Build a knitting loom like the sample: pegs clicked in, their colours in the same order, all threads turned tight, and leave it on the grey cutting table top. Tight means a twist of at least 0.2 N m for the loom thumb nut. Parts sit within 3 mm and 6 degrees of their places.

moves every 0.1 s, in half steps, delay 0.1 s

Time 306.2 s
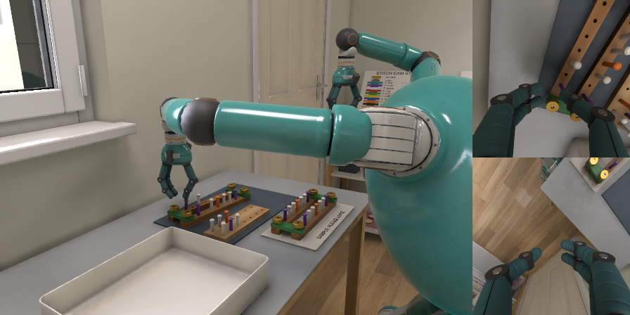C515 R588549565500600500403500475029t500476645i512523647m488523647e658513576 L455594497500600500594500466024t500521646i512481647m488481646e483532428

L509488492500498500500t500495499i500504499m500503500
L527478482500496500500t500490497i500507498m500506499
L557480468500492502500t500489496i500508497m500508498
L579492456500488502500t500502501i500498501m500500501e493478434
L586500450500486500500t500506502m500497501e496478431
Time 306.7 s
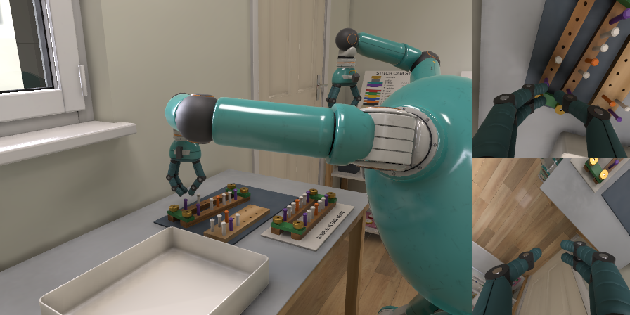C515 R587549565500600500403500475029t500476645i512523647m488523647e658513577 L467591490499600500596501471008t500512643i512487645m488486645e481528417

L588500450500486498500i500495502
L590500449500488498500
L580502453500490498500
L564508465500490498500
L540512478
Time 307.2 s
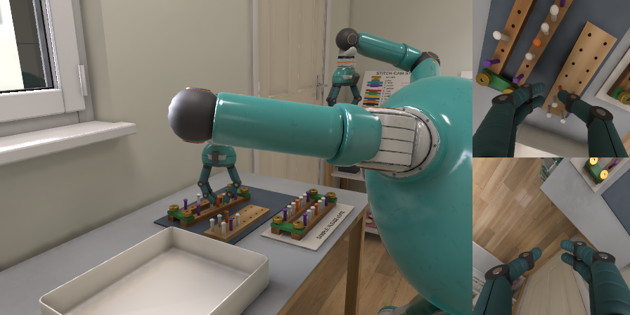C515 R587549565500600500403500475029t500476645i512523647m488523647e658514577 L489591477499600500598501482019t500518645i512483647m488483646e481525404

L516512491500498498500
L504510497
L500508500
hold
hold
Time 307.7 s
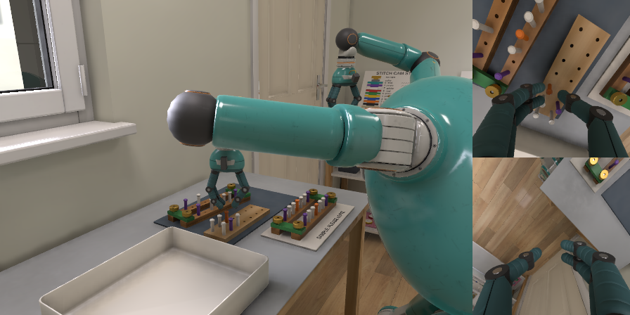C515 R587549565500600500403500475029t500476645i512523647m488523647e658514577 L491594476500600500599500483019t500519645i512483647m488483646e481526403

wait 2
L500518500
L500536500
L502532502e498506502
L500520502
L500510500
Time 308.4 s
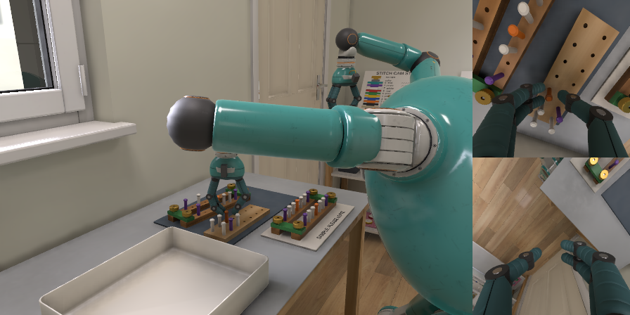C515 R587549565500600500403500475029t500476645i512523647m488523647e658513576 L491599476500600500599500483019t500519645i512483647m488482646e481528404

L500506498
L500502500
hold
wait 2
Lt500494500m500505500
hold
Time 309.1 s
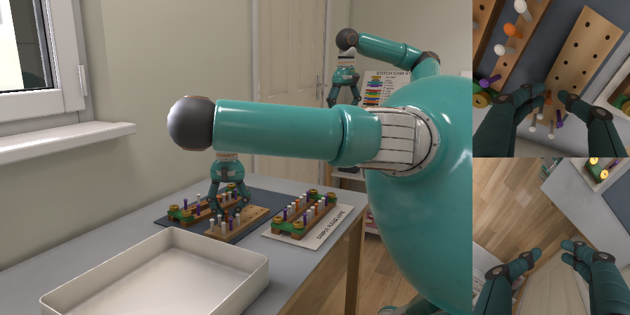C515 R587549565500600500403500475029t500476645i512523647m488523647e658513576 L491601477500600500599500483019t500518645i512483647m488483646e481529404

Lt500494500m500505500
Lt500493499m500506499
Lt500492498m500506498
Lm500506498
Lt500493498m500506498
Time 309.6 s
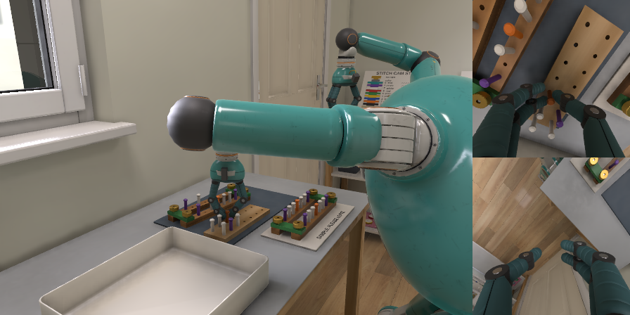C515 R587549565500600500403500475029t500476645i512523647m488523647e658513576 L491601476500600500599500483006t500508645i512483647m488489646e481529404

Lt500492498m500507498
Lt500492497m500507497
Lm500508497
Lm500508497
hold
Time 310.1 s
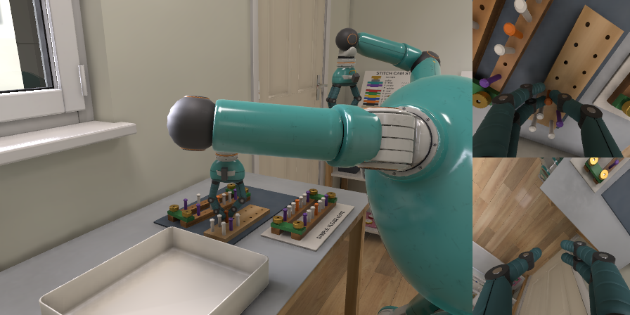C515 R587549565500600500403500475029t500476645i512523647m488523647e658513576 L491601476500600500599500483003t500506644i512483647m488488647e481529404

L500498500
L500486500
L500472500
L500450500
L497434507500502500500
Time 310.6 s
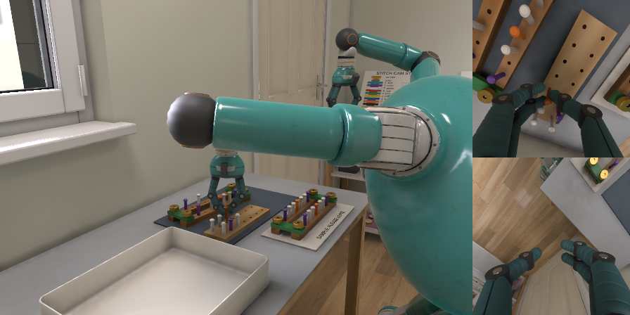C515 R587549565500600500403500475029t500476645i512523647m488523647e658513576 L491594476500600500599500483003t500505644i512483647m488488647e481526403

L483442536499510504500
L466464566497520507500
L458484586498526509500
L453496593498528511500
L452500595496528513500e514502599
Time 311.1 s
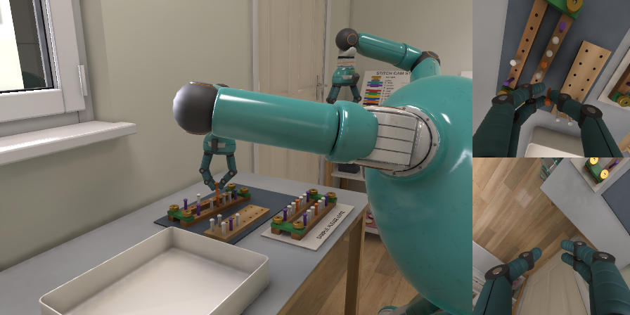C515 R587549565501600500403500475029t500476645i512523647m488523647e658513577 L482585494494600499594505465003t500505644i512483647m488488647e482524420

L455504591496528513500e521500592
L467520568498520509500
L480536541499512506500
L489538516
L497522505
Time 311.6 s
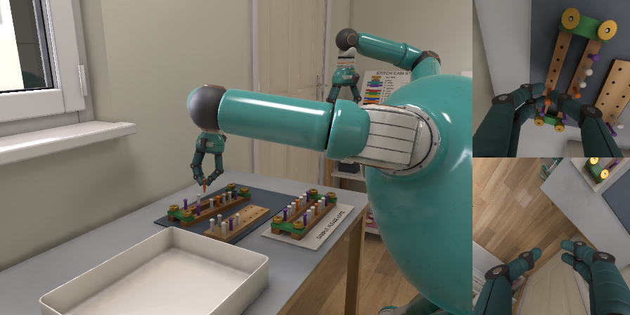C515 R587549565501600500403501475029t500476645i512523647m488523647e658513576 L474591510487599498586510450003t500505644i512483647m488488647e486528437

L500512500
hold
hold
hold
hold
L502512502497500496500
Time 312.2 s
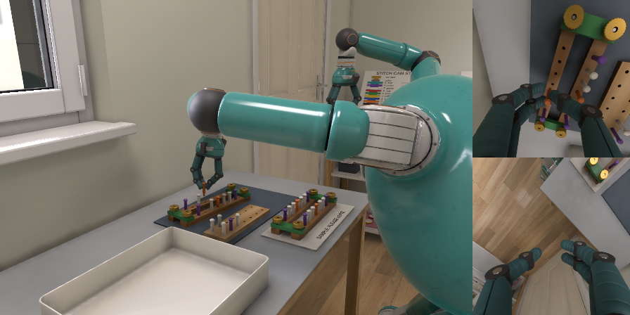C515 R587549565500600500403500475029t500476645i512523647m488523647e658513576 L474593510487599498586511450003t500505644i512483647m488488647e486528437

L502522502496500493500
L502520502
L500510500
L500504500
hold
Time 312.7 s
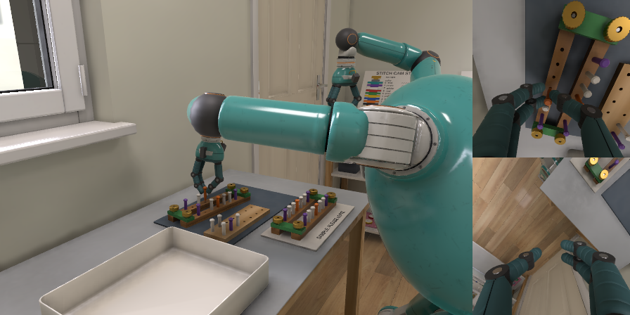C515 R587549565500600500403500475029t500476645i512523647m488523647e658513576 L475597510490599497587507450003t500505644i512483647m488488647e486531438

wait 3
L500504498
L498506498
L498508498
L500508498
hold
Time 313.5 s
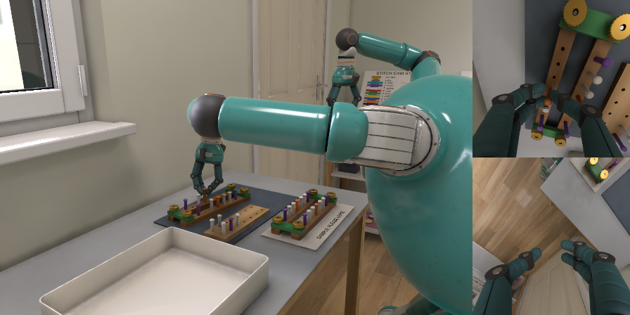C515 R587549565500600500403500475029t500476645i512523647m488523647e658513576 L474598510490599497586507450003t500505644i512483647m488488647e486531438

hold
hold
L500504500
L500508500
L500510500
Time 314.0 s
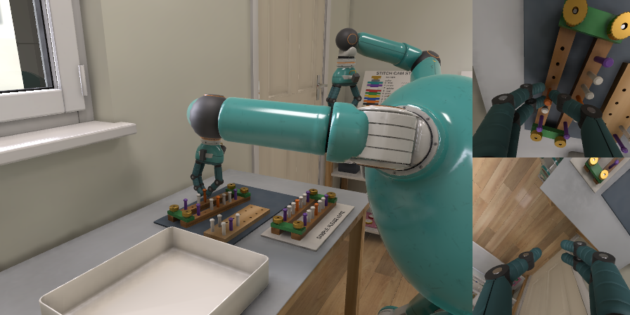C515 R587549565500600500403500475029t500476645i512523647m488523647e658513576 L474598510490599497586507450003t500505644i512483647m488488647e486532438

L500510500
hold
hold
hold
Lt500505500i500496500m500497500
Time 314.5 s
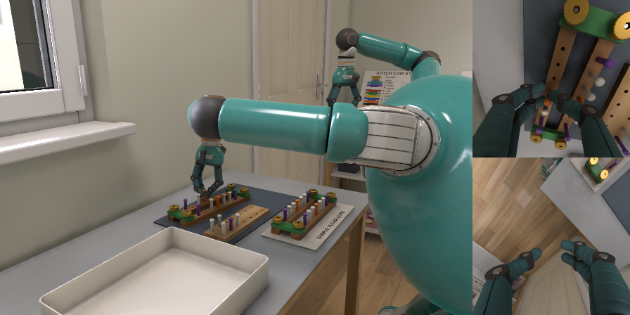C515 R587549565500600500403500475029t500476645i512523647m488523647e658513576 L474599510490599497586508450002t500505644i512483647m488488647e486532438

Lt500504499
Lt500504499m500497499
Lt500505500m500497499
Lt500508502m500496500
Lt500509503m500494501
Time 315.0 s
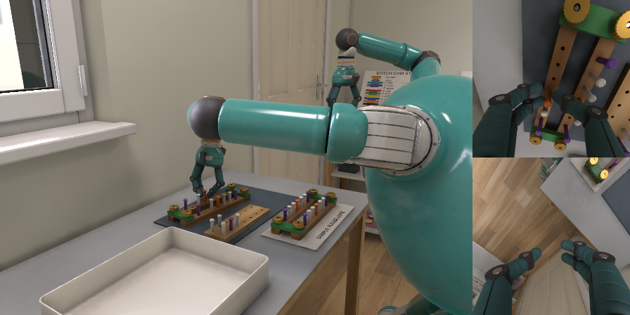C515 R587549565500600500403500475029t500476645i512523647m488523647e658513576 L474600510490599497587507450014t500512643i512479647m488483646e486532438

Lt500507502
hold
hold
hold
L500478500501500494500t500501500i500502500m500502500
L496458501503500485500
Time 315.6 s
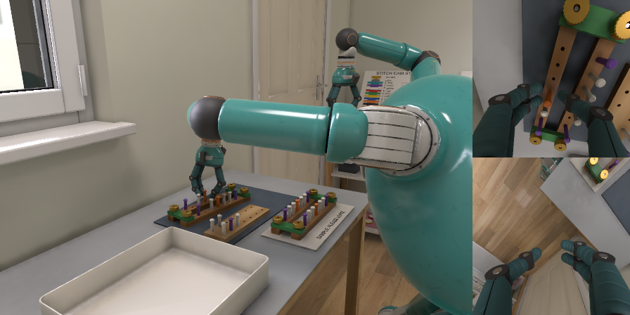C515 R587549565500600500403500475029t500476645i512523647m488523647e658513576 L475599510491600497587507450023t500519646i512479647m488479647e486532438

L478460504505500487500t500501500
L465474509504500491500
L469490508501500494500
L479504506
L490510502
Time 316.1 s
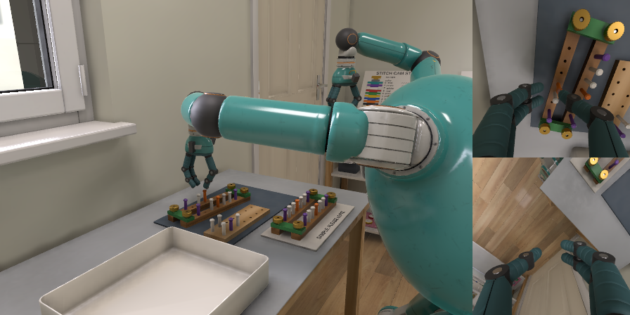C515 R587549565500600500403500475029t500476645i512523647m488523647e658513576 L469592511500600500587499450022t500520646i512481647m488481647e487531439

L498510500
L502510498
L502512498
L500514498t500502501
L500516498
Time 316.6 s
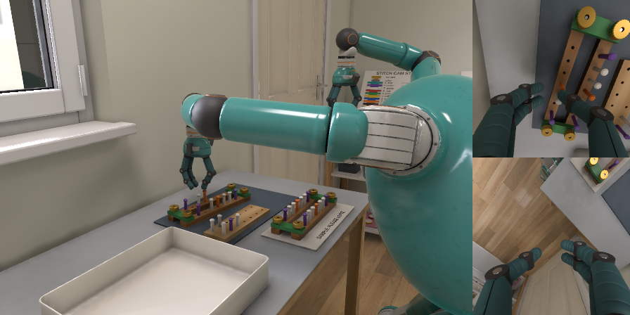C515 R588549565500600500403500475029t500476645i512523647m488523647e658513576 L468593511500600500587500450020t500518645i512481647m488481647e486532439

L502518498t500503502
L502518498t500504502
Lt500505502
L500514498t500505502
Lt500505502
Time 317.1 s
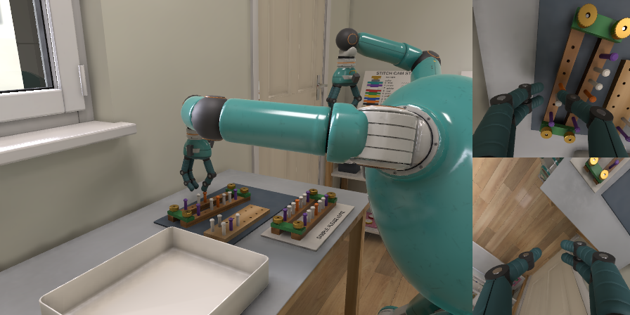C515 R587549565500600500403500475029t500476645i512523647m488523647e658513576 L468594511500600500587500450021t500518645i512481647m488481647e486532439

Lt500505502
Lt500506502
hold
L501508496t500502501m500501500
L505494493t500497499i500503499m500503499
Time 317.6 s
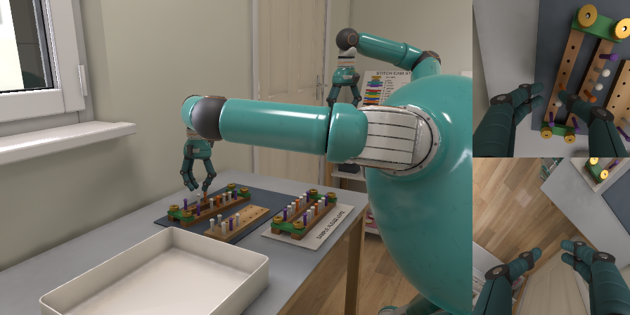C515 R588549565500600500403500475029t500476645i512523647m488523647e658513576 L468594511500600500587500450022t500520645i512481647m488481647e486532439

L511480484t500493498i500506498m500506498
L529478460t500490497i500507498m500507498
L548488435t500502501i500500501m500499501
L560496423t500505502
L561500420
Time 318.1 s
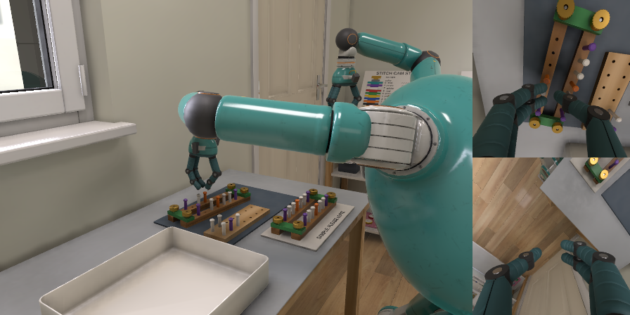C515 R587549565500600500403500475029t500476645i512523647m488523647e658513576 L476591500499600500587500450012t500515644i512485646m488485646e482529424

L561502420e492482418
L561500420500500498500i500499500
L561498420
L558500423
L547508440
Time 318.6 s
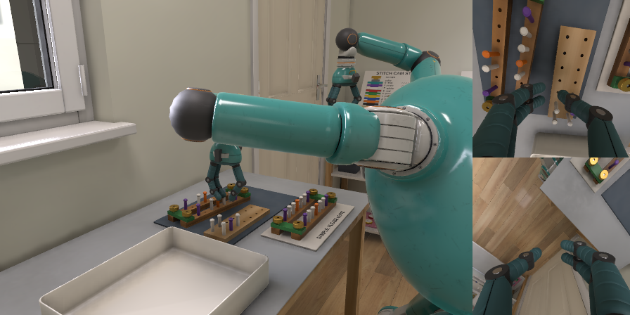C515 R587549565500600500403500475029t500476645i512523647m488523647e658513576 L493591478499600500587501450018t500518646i512483647m488483647e481525403

L533512461
L516514480
L505512493
hold
L500504500
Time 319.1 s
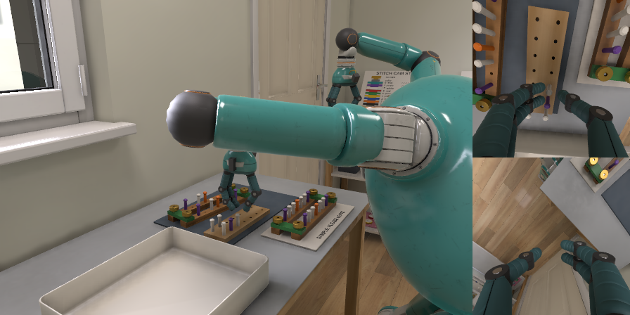C515 R587549565500600500403500475029t500476645i512523647m488523647e658513576 L499594471500600500587500450018t500518646i512483647m488483647e482526399

hold
hold
hold
L498518500
L498534498
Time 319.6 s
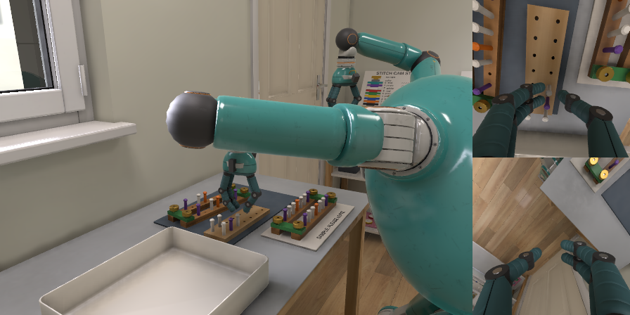C515 R587549565500600500403500475029t500476645i512523647m488523647e658513576 L499595471500600500587500450018t500518646i512483647m488483647e482527399

L498532498
L500520500
L500510500
L500504500
hold
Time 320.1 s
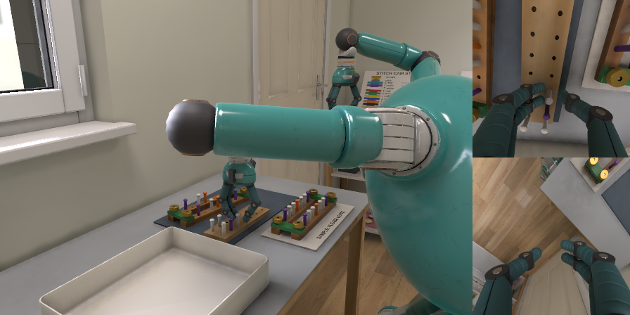C515 R587549565500600500403500475029t500476645i512523647m488523647e658513576 L499601471500600500587500450018t500518646i512483647m488483647e481530400

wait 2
Lt500494500m500506499
hold
Lt500494499
Lt500493499m500506499
Lt500493498m500506499
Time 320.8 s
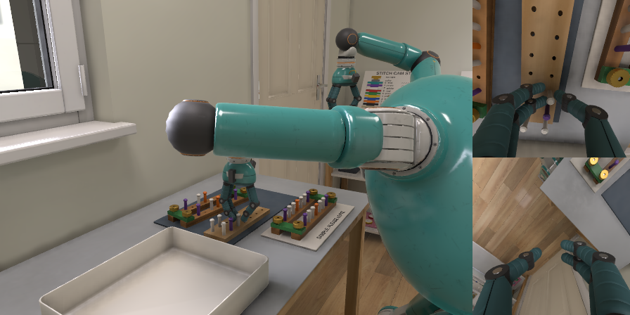C515 R587549565500600500403500475029t500476645i512523647m488523647e658513576 L499601471500600500587500450008t500511645i512483647m488489646e481530400

Lt500494499m500506499
Lt500492498m500506498
Lm500508497
Lt500492497
Lt500492497
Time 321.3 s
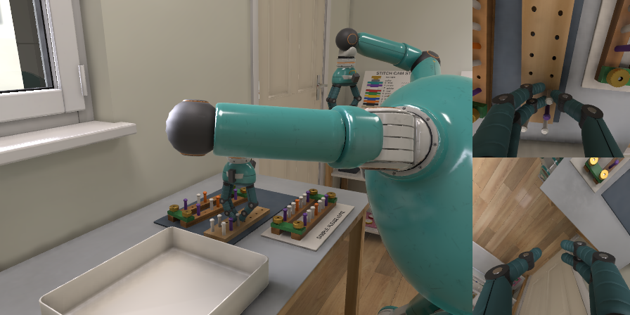C515 R587549565500600500403500475029t500476645i512523647m488523647e658513576 L499600471500600500587500450004t500507645i512483647m488490646e481530400

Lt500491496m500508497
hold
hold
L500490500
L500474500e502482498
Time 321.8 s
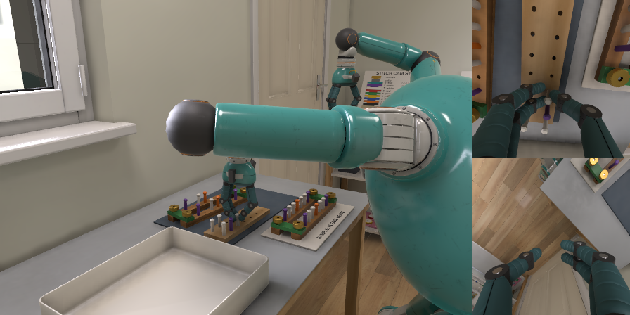C515 R587549565500600500403500475029t500476645i512523647m488523647e658513576 L499600471500600500587500450003t500505645i512483647m488489647e481529400

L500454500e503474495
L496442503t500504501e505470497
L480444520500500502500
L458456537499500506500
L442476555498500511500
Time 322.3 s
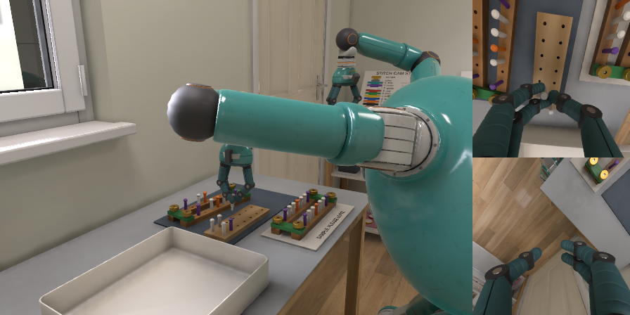C515 R587549565500600500403500475029t500476645i512523647m488523647e658513576 L494586475498600500587502450000t500505644i512483647m488495645e482523402

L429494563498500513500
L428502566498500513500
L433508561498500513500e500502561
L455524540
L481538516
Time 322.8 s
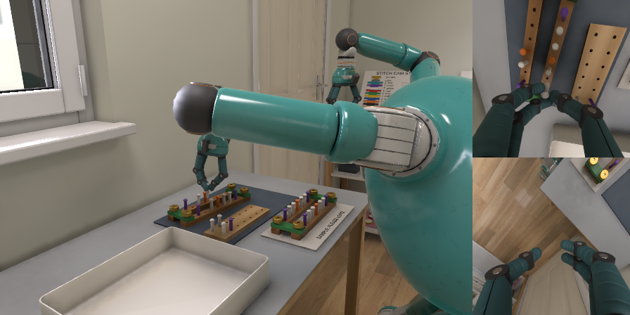C515 R587549565500600500403500475029t500476645i512523647m488523647e658513577 L477588490489599498586509450000t500506644i512483647m488496644e482524417

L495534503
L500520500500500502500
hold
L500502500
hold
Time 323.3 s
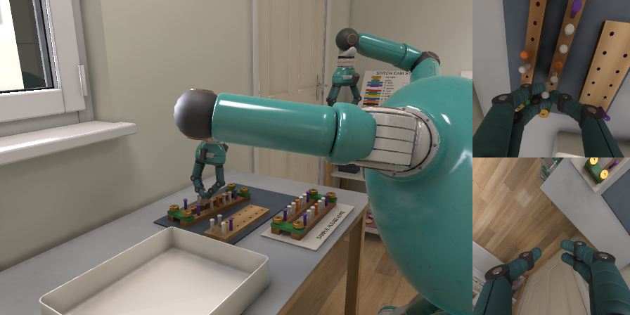C515 R587549565500600500403500475029t500476645i512523647m488523647e658513577 L476593491488599498586510450000t500506644i512483647m488496644e481527418

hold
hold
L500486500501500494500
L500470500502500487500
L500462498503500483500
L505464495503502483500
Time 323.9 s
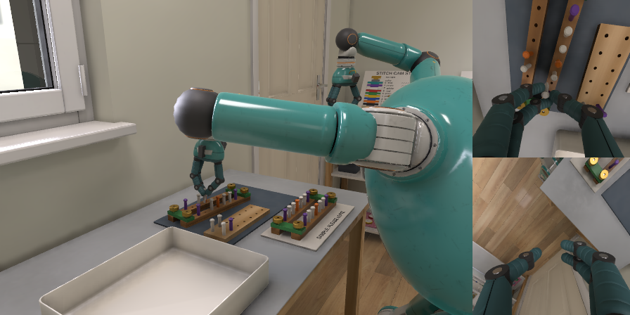C515 R587549565500600500403500475029t500476645i512523647m488523647e658513577 L476588491494600499587505450000t500506644i512483647m488496644e482526417

L524476485502504489500
L544490475500506498500
L553498471500506500500
L553500469500506500500
L553500469500506498500
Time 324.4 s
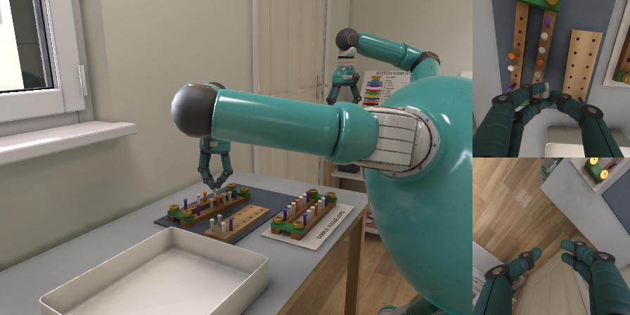C515 R587549565500600500403500475029t500476645i512523647m488523647e658513577 L486584485499600501585501447000t500506644i512483647m488496644e481524410

L549502472500506498500e502492479
L537514480500506498500e502494487
L520528490e499506494
L507536494
L502536498
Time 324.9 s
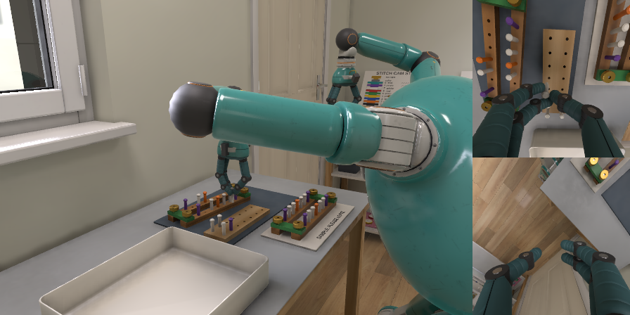C515 R587549565500600500403500475029t500476645i512523647m488523647e658513577 L496588480500600500582500443000t500506644i512483647m488496644e481525406

L500528500
L502516502
L500508500
hold
hold
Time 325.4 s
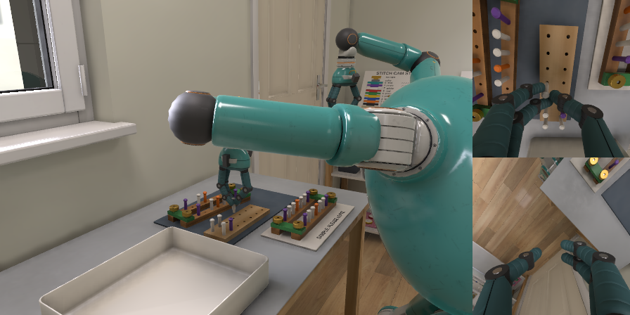C515 R587549565500600500403500475029t500476645i512523647m488523647e658513577 L496593480500600500582500443000t500506644i512483647m488496644e481527407

L500500500
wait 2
L498506498
L497510496
L497506496
L500502498
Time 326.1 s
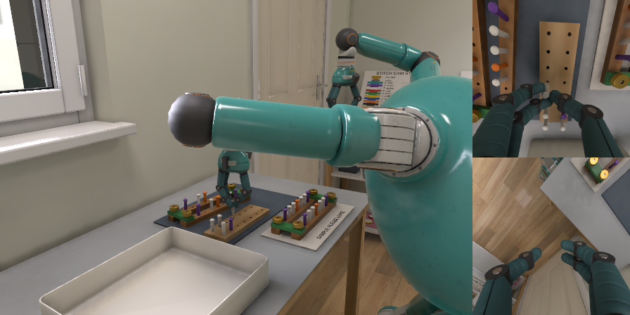C515 R587549565500600500403500475029t500476645i512523647m488523647e658513577 L495595479500600500582500443000t500506644i512483647m488496644e481528406

hold
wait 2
L500506498
L500512498
hold
L500504500
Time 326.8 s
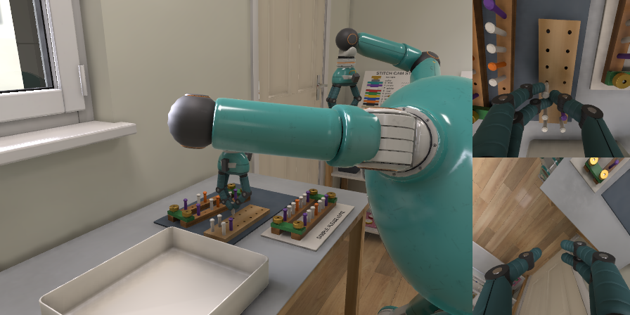C515 R587549565500600500403500475029t500476645i512523647m488523647e658513577 L495596479500600500582500443000t500506644i512483647m488496644e481528406

hold
L500502500
hold
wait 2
L498504502
L498510502
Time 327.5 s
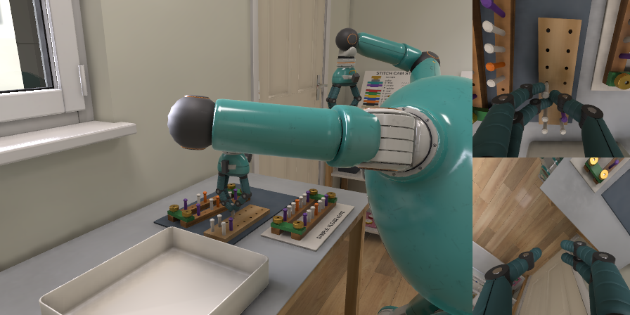C515 R587549565500600500403500475029t500476645i512523647m488523647e658513577 L495597479500600500582500443000t500506644i512483647m488496644e481529406

L500512500
L500510500
L500506500
hold
hold
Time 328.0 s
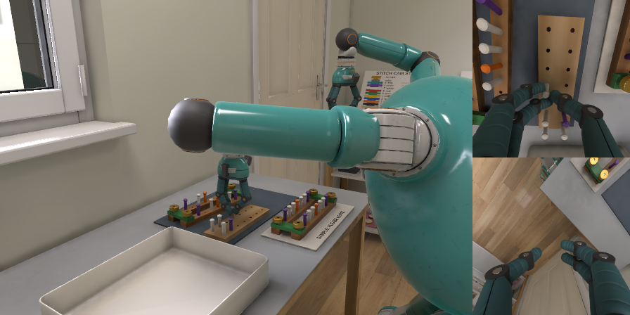C515 R587549565500600500403500475029t500476645i512523647m488523647e658513577 L495599479500600500582500443000t500506644i512483647m488496644e481530406

L500500500
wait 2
Lt500505500i500498500m500495500
hold
Lt500506501m500495501
Lt500507501m500494502
Lt500507501m500494502
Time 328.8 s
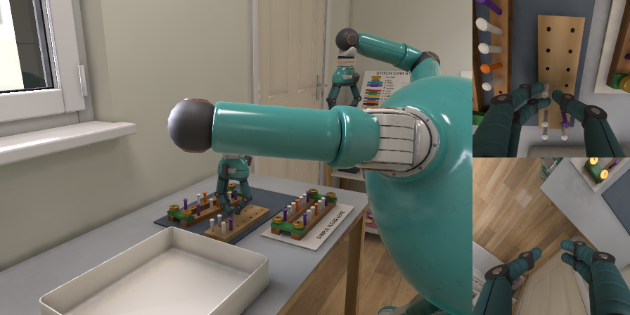C515 R587549565500600500403500475029t500476645i512523647m488523647e658513577 L495599479500600500582500443008t500511644i512481647m488491645e481530406

Lt500507501m500494501
Lt500506501m500495501
Lm500495501
Lm500495500
hold
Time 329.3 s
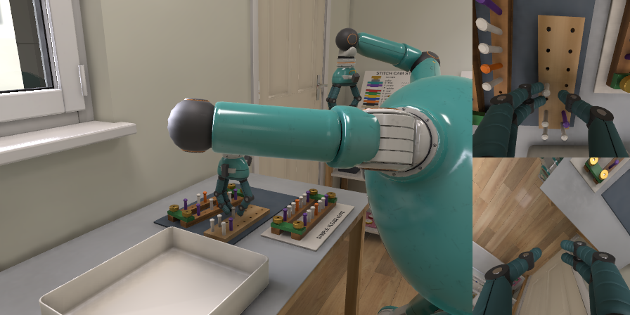C515 R587549565500600500403500475029t500476645i512523647m488523647e658513577 L495599479500600500582500443021t500520646i512481647m488483647e481530406

Lm500498500
hold
L500498500t500499500i500501500
L500480500t500496499i500503499m500502499
L500462502t500498500i500502500m500502500
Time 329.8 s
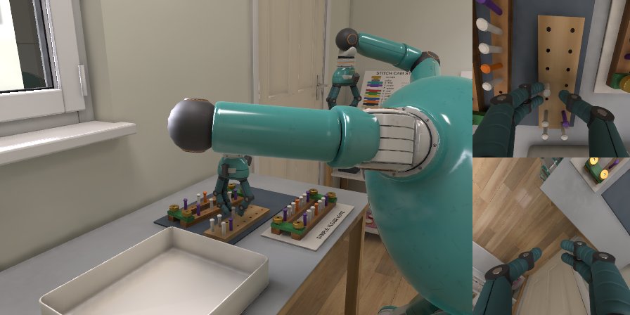C515 R587549565500600500403500475029t500476645i512523647m488523647e658513577 L495598479500600500582500443021t500519645i512481647m488481646e481529406

L502464512t500496499i500503499m500503499
L504480520t500501500i500500501m500501500
L503496516t500501500
L501506506m500500501
L500508500
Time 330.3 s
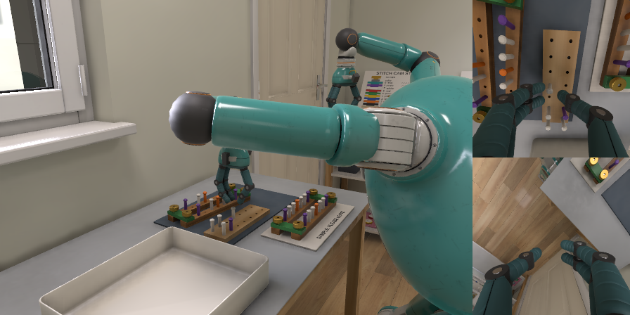C515 R587549565500600500403500475029t500476645i512523647m488523647e658513577 L496593482500600500582500443019t500518645i512482647m488482646e481528409

L500504500i500500499
hold
hold
hold
L502520500
L502536500
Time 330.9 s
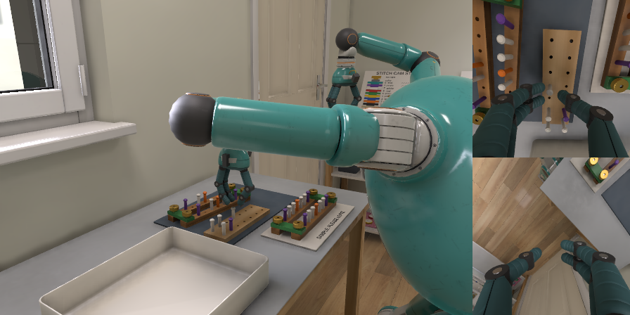C515 R587549565500600500403500475029t500476645i512523647m488523647e658513577 L496595482500600500582500443019t500518645i512482646m488483647e481529409

L500532498
L500522498
L500512500
hold
L500502500
